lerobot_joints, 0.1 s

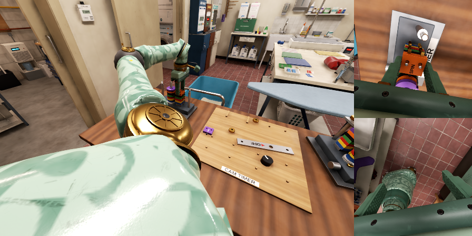R joints 115 60 -95 114 -118 116 -165, 444 -281 175, 0 0 -100, 0 -100 0, 110. L joints 78 112 -75 70 -115 107 -113, 193 754 132, 0 0 -100, -62 -79 0, 44. Torso joints 289. Base. Head 83 38. Camera 96 86 476, 9 78 -62, 99 -12 0
{"right_j1.pos": 115.0, "right_j2.pos": 60.0, "right_j3.pos": -94.9, "right_j4.pos": 114.2, "right_j5.pos": -118.1, "right_j6.pos": 116.3, "right_j7.pos": -164.5, "right_grip.pos": 100, "left_j1.pos": 77.8, "left_j2.pos": 111.9, "left_j3.pos": -75.3, "left_j4.pos": 69.5, "left_j5.pos": -114.7, "left_j6.pos": 106.6, "left_j7.pos": -113.5, "left_grip.pos": 40, "t1.pos": 288.8, "forward.pos": 0.0, "left.pos": 0.0, "turn_left.pos": 0.0, "pan.pos": 83.2, "tilt.pos": 38.4}

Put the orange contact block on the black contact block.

{"right_j1.pos": 115.0, "right_j2.pos": 60.0, "right_j3.pos": -94.9, "right_j4.pos": 114.2, "right_j5.pos": -118.2, "right_j6.pos": 116.3, "right_j7.pos": -164.5, "right_grip.pos": 100, "left_j1.pos": 77.7, "left_j2.pos": 111.9, "left_j3.pos": -75.2, "left_j4.pos": 69.4, "left_j5.pos": -114.7, "left_j6.pos": 106.7, "left_j7.pos": -113.6, "left_grip.pos": 49, "t1.pos": 288.8, "forward.pos": 0.0, "left.pos": 0.0, "turn_left.pos": 0.0, "pan.pos": 83.1, "tilt.pos": 38.4}
